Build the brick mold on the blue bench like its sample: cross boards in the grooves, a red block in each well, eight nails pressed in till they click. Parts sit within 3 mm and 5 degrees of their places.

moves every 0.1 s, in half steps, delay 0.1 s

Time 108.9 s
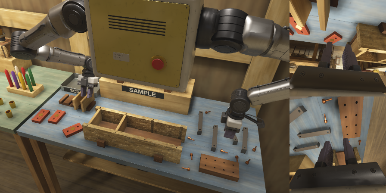C537 R595682420500600501471501404027e652583394 L423693499487591460595499468027e374608474

L432514566
L452516548
L474520527
L489518510
L496508502
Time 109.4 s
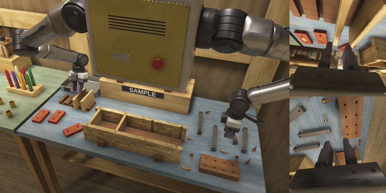C537 R594682420500600501471501404027e652584394 L407697514487591461595500467027e375608477

hold
hold
hold
L500514500
L500528500
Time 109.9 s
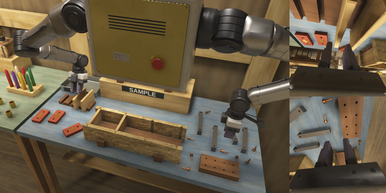C537 R595682420500600501471501404027e652584394 L406698514486591461594500467027e376609477

L503540499
L500546500499502502500
L500540500
L500526500500500500473
hold
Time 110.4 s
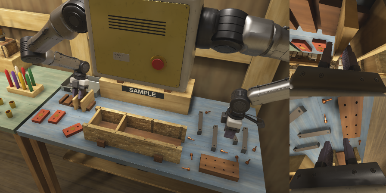C537 R595682419500600501471501404027e652584394 L407709514486591460594500467027e381615477

L500502500
hold
hold
hold
L500498500
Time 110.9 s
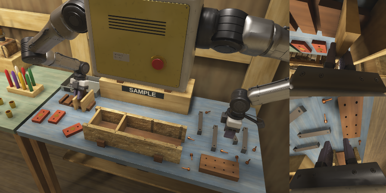C537 R595682420500600501471501404027e652584394 L406709514486591460594500467012e381616477

L500482500
L500462500e481470505
L504428498
L512402491
L533402476
